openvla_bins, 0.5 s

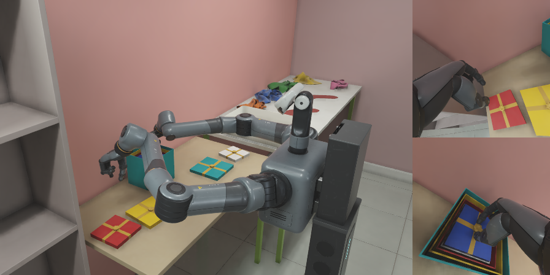R -267 78 1744, 0 91 41, -78 -26 57, 8, tips 17 29 124, 25 65 125, 6 44 69, -13 41 62. L -345 146 1371, 0 91 42, 94 15 -30, 17, tips 16 -23 123, 26 -69 125, 6 -44 74, -13 -40 66. Base. Camera 1698, 1 -91 -42

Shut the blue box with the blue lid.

128 138 133 130 128 127 0 128 128 128 128 128 128 128 128 128 128 128 128 128 128 128 128 128 128 45 128 128 128 128 128 128 128 128 128 128 128 128 128 128 128
